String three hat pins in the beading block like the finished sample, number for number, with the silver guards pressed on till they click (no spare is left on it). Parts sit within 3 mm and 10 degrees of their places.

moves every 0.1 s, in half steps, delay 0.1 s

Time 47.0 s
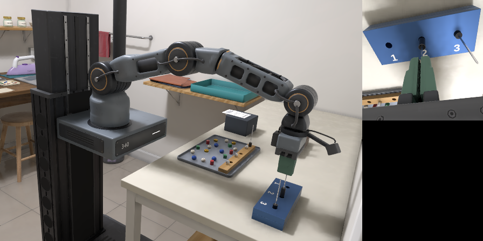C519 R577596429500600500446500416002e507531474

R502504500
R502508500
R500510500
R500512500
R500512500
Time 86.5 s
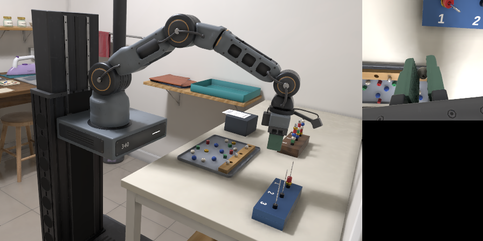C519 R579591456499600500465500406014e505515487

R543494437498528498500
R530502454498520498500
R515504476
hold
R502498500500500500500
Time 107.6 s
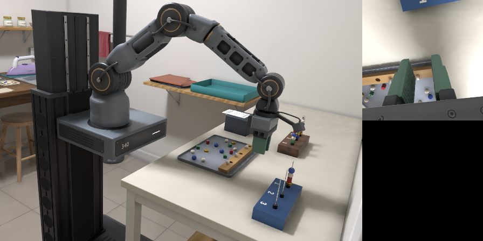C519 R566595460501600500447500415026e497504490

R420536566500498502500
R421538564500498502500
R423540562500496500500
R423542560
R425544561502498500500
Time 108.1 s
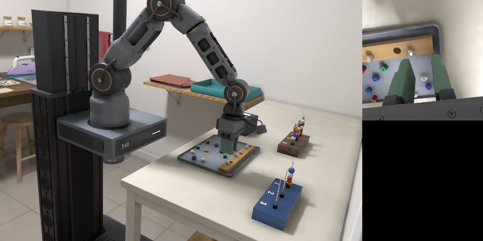C519 R545605477500600499450500414026e489495497

R432544553502498502500
R450540540
R468534526
R484520514
hold
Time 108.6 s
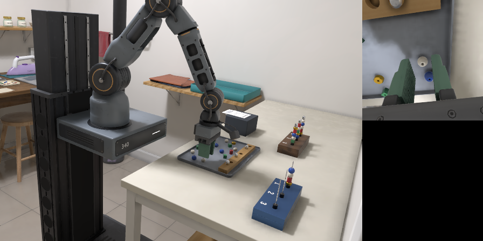C519 R530616489500600500451500413026e487493501

hold
R500502498
R500514498
R500524500
R500524500
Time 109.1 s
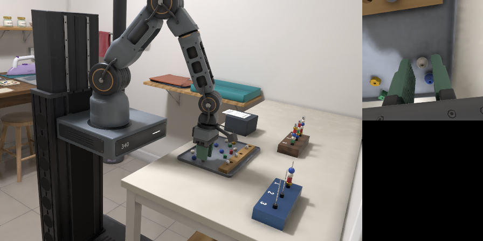C519 R530618490500600500451500413026e489494501

R500518500
R500510500
hold
hold
R500500500500498500484
hold
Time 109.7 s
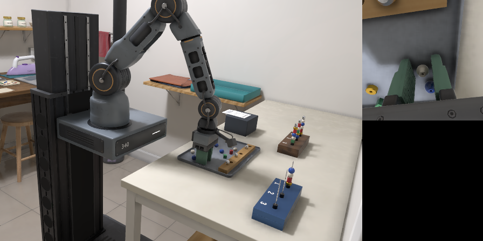C519 R530621490500600500451500413026e491496500

hold
hold
hold
hold
R500496500500500500495
R500480500
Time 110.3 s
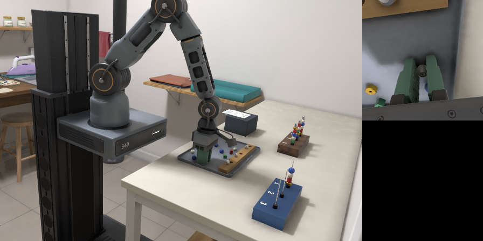C519 R530622490500600500452500413014e492496500

R503462496
R516454486500502500500
R532456472
R554456457500502500500
R568454445500502500500
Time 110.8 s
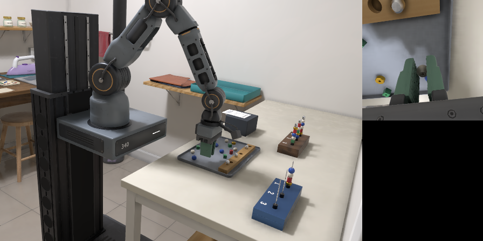C519 R533613487500600500451500413014e487493500

R577456438
R580458434500502500500
R580460434500504500500
R580460434
R580462434498502498500
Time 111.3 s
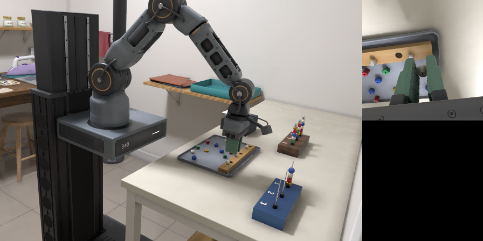C519 R552602471499600501449500414014e491498494

R580464434498502498500
R582466434500504500500
R582468434500504500500
R579472436
R575476439498502498500
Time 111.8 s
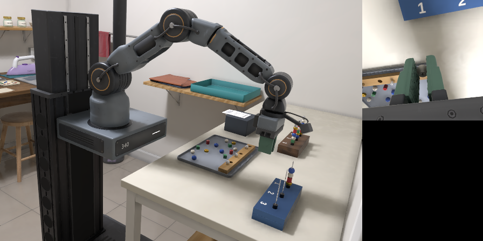C519 R573592454499600501447500415014e502511486

R563488450
R548498462
R527502477
hold
hold
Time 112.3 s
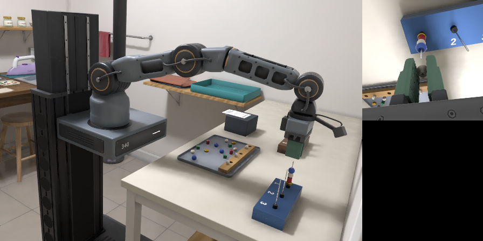C519 R587590442500600500446500416014e511534480

R502498500500502500500
R502500500
hold
hold
R500502500
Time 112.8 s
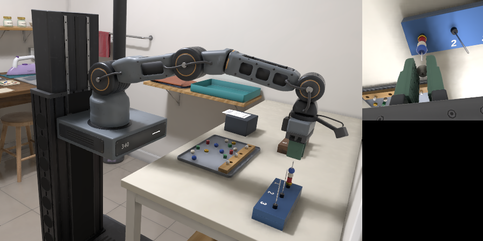C519 R587590442500600500445500416014e512535480

R500508500
R502512502
R502512502
R500512502
R500512500
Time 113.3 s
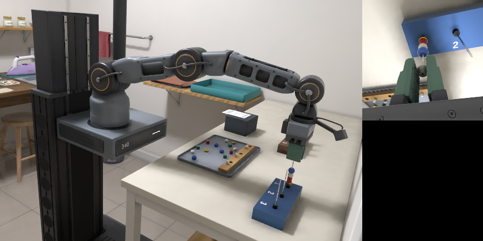C519 R588592442500600500445500416014e512536480

R500512500
R500510500
R500506500
hold
hold
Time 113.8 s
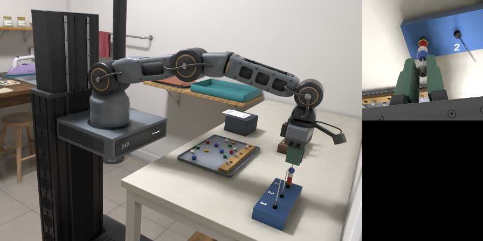C519 R587595442500600500445500416014e512536480

hold
R500514500
R500528500500500500510
R498524500500500500509
hold
hold
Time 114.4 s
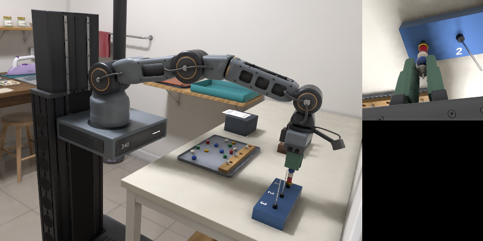C519 R587599442500600500445500416014e512537479

hold
hold
R500496500
R500480500
R500462502500500500497
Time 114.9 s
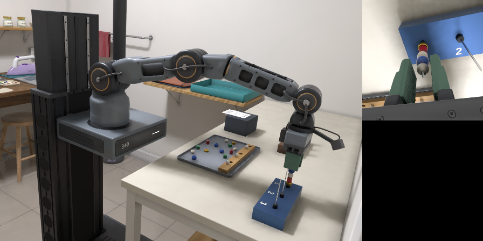C519 R587598442500600500445500416023e512537479

R493458509
R481468520
R463486535
R447502551
R435518564
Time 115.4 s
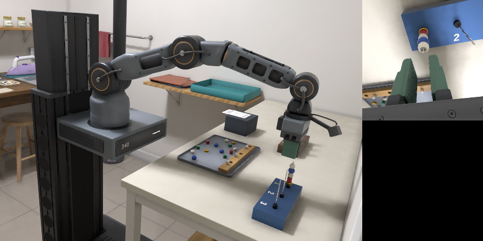C519 R584591446500600500445500416020e508524482

R430528569
R428536569
R430538567
R432542568
R433544566
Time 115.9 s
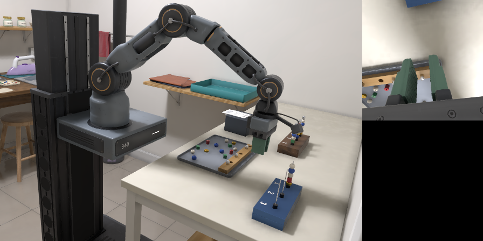C519 R566598463500600500445500416020e498505491

R437546564
R442548557
R456546544
R470536528
R484522514
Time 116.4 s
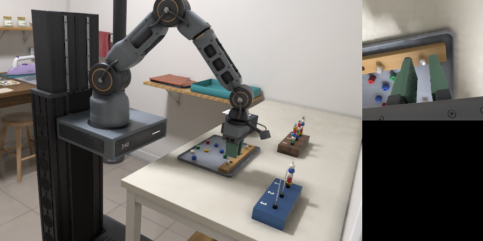C519 R551609479500600500445500416020e494499497

hold
hold
hold
hold
R500514500
R500526500
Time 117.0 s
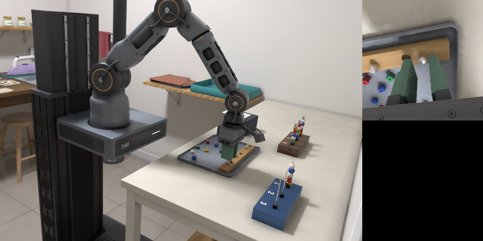C519 R549612481500600500445500416020e494499497

R502526500
R500518500
R500510500
hold
hold
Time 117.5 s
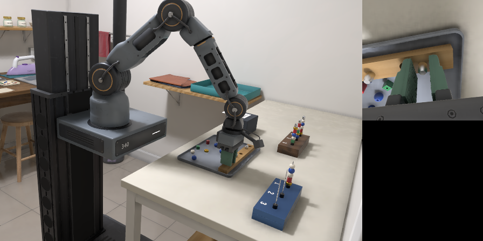C519 R549617481500600500445500416020e497502497

R500500500500500500480
hold
hold
hold
hold
hold
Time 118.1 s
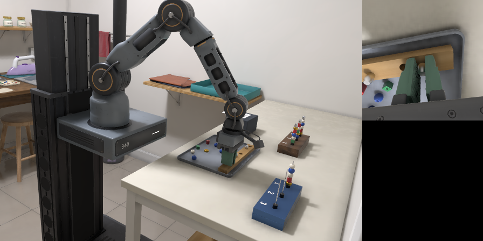C519 R549617481500600500445500416011e497502497

R500496500
R500480500
R503462496
R517452482
R535448464
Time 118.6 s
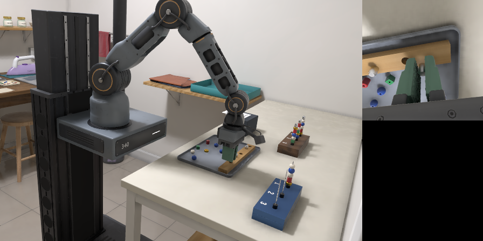C519 R550612480500600500445500416011e495500497

R554446447
R563446436
R570450431
R572452429
R572454427
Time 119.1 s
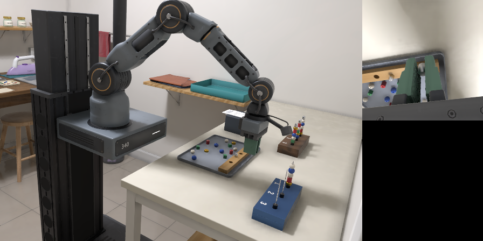C519 R565599465499600500445500416011e497503492

R573458425
R572464429
R570470433
R558482443
R544496456
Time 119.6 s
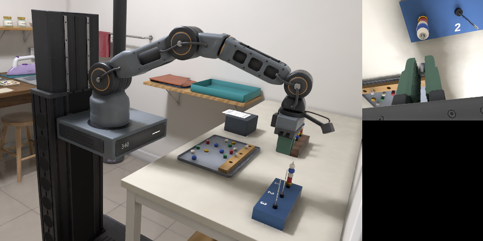C519 R583589446499600500445500416011e507521483

R526502475
R511502491
hold
hold
R500508498
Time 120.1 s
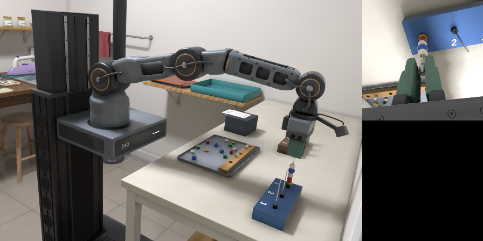C519 R587589442500600500445500416011e512535480

R500514498
R500522498
R502524500
R500528500
R500528500
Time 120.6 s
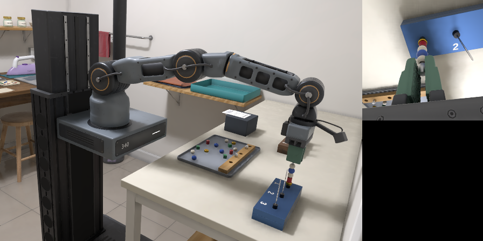C519 R588594442500600500445500416011e512537479

R500526500
R500532500
R500532500
hold
R500504500
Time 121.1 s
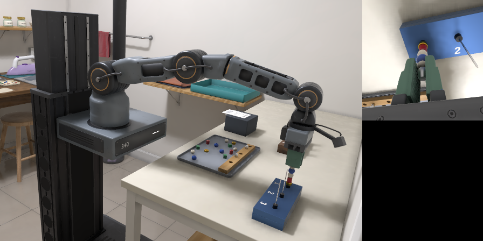C519 R588597442500600500445500416011e512537479

R498492500
R500490500
hold
hold
hold
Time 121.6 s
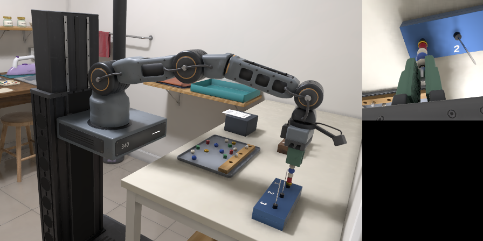C519 R588595442500600500445500416011e512537479

R500500500500500500510
R500500500500500500507
hold
hold
hold
hold
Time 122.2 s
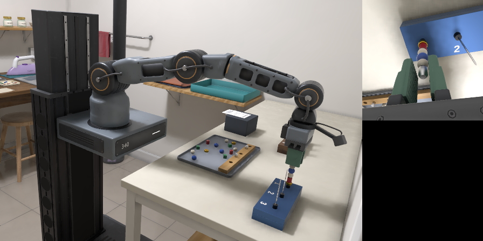C519 R588595442500600500445500416018e512537479

R500490500
R500472500
R500466500500500500482
hold
hold
